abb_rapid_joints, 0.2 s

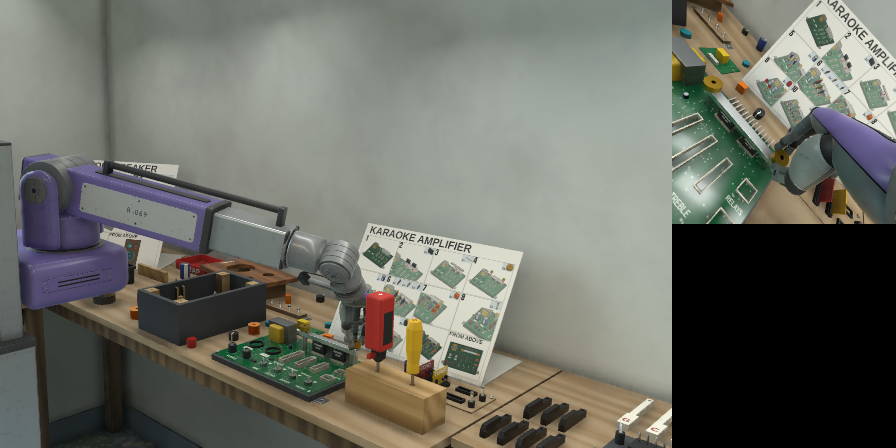R joints 61 80 133 38 -74 -85, 443 -486 79, 0 1 -100, 97 26 0, 17, tips 14 30 122, 23 61 123, 6 63 123, -8 29 64, -17 31 57. Torso joints 690. Base. Camera -685 -1486 646, 71 67 -21, 69 -72 3
MoveAbsJ [61.4,79.6,133.3,37.8,-73.7,-85.1], vmax, fine, tool0;
g_MoveTo 17.3;
Set_thumb [14.1,29.9,121.5];
Set_index [23.1,61.0,122.6];
Set_middle [5.9,63.3,122.8];
Set_ring [-7.5,29.0,64.0];
Set_little [-16.8,31.0,56.6];
Set_torso [689.9];
Set_base [0.0,0.0,0.0];

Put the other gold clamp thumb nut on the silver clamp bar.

MoveAbsJ [60.3,78.9,98.5,35.1,-61.4,-68.4], vmax, fine, tool0;
g_MoveTo 2.4;
Set_thumb [16.0,43.0,117.5];
Set_index [22.3,55.9,121.6];
Set_middle [5.6,55.2,119.7];
Set_ring [-7.8,29.2,62.4];
Set_little [-16.2,31.0,57.4];
Set_base [0.0,-0.1,0.0];
